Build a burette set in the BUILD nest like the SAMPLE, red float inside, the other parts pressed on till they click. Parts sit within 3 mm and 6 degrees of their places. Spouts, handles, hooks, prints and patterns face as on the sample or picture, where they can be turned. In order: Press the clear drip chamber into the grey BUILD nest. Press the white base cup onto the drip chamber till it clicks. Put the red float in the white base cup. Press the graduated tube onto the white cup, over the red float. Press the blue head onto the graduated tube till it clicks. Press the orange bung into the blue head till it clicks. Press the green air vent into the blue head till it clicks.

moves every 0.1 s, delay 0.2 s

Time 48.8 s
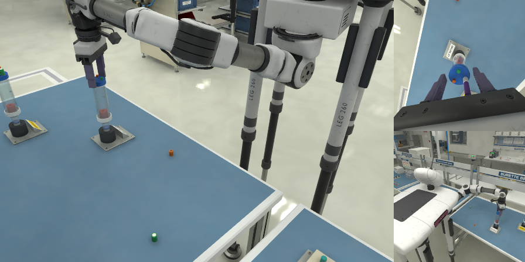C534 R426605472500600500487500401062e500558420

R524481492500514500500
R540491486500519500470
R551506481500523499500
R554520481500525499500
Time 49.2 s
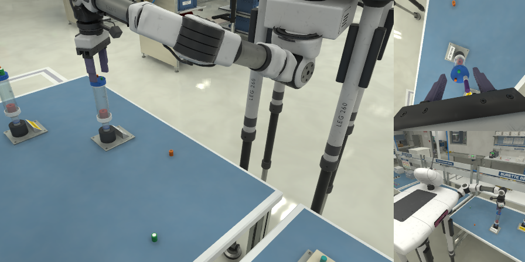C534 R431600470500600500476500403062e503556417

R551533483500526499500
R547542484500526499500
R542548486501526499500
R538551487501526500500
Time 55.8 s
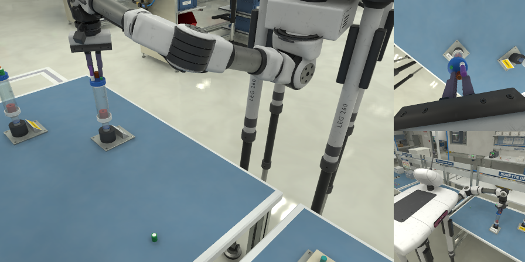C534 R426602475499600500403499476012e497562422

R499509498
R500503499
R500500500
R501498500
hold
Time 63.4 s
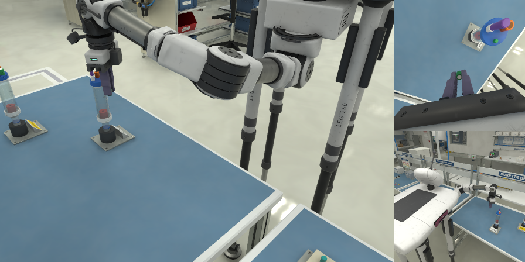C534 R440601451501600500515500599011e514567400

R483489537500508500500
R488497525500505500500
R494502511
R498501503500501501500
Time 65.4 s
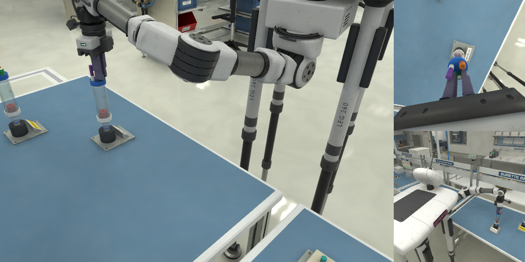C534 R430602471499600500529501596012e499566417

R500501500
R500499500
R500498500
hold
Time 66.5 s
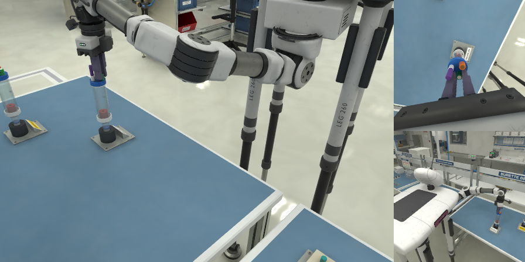C534 R430601471500600500529500596021e499566417

hold
hold
hold
R502489499500500500524
R505477498
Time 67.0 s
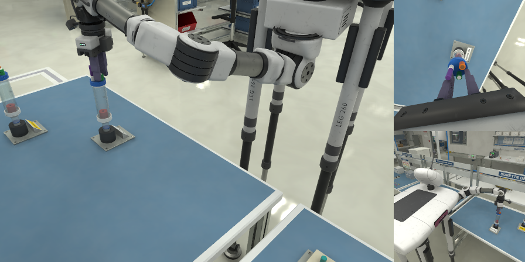C534 R430602471500600500529500596025e499566417

R511463496
R516458495
R515463495
R512474497
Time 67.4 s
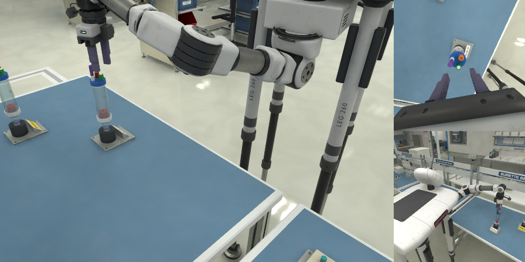C534 R433591470500600500529500596049e501562417

R506487498
hold
R500500500
hold
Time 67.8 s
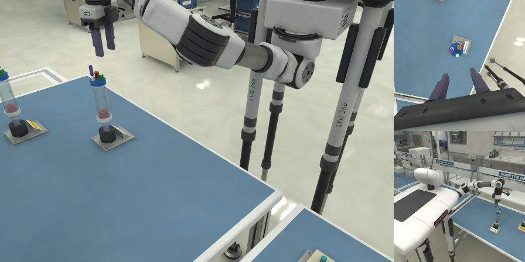C534 R437581469500600500529500596049e504556417

hold
hold
hold
hold
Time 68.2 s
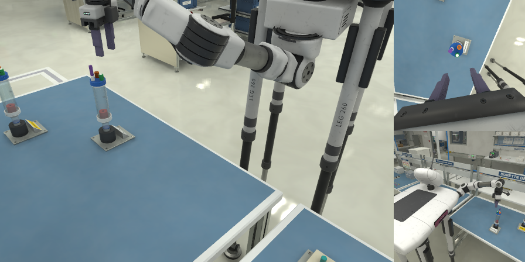C534 R437581469500600500529500596049e504556417

hold
hold
hold
hold
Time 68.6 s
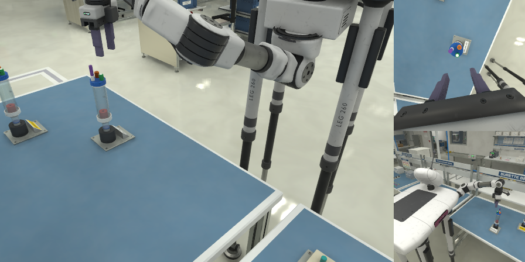C534 R437581469500600500529500596049e504556417

done
